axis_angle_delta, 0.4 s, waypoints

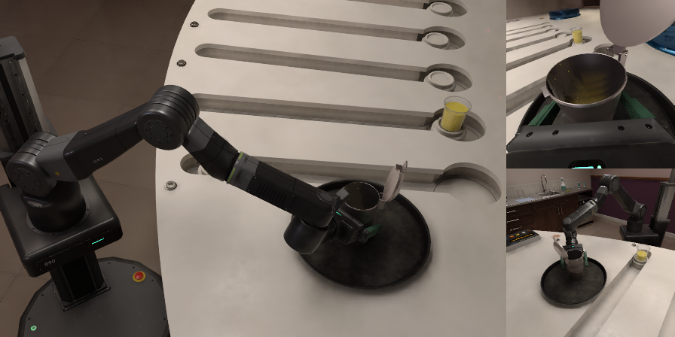R 545 611 79, -17 87 -46, 98 19 0, 110. Camera 1151 -82 1114, -60 38 -70, 54 84 0

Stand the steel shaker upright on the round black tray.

position: 0.1 -1.1 0.7; rotation: 0.06 -0.99 -0.09 0.1
